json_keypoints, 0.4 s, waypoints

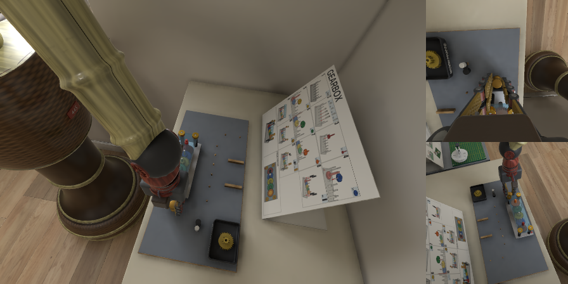R 571 -252 46, 0 0 -100, -100 8 0, 22. Base. Camera 661 -419 606, 0 57 -82, 99 8 6
{"arm": {"points": [571.6, -252.6, 165.6, 592.3, -253.9, 45.5, 550.1, -250.6, 45.6]}, "base": [0.0, 0.0, 0.000]}

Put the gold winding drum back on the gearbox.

{"arm": {"points": [571.9, -252.9, 165.6, 587.0, -253.5, 45.5, 555.3, -251.0, 45.7]}, "base": [0.5, -0.3, 0.000]}
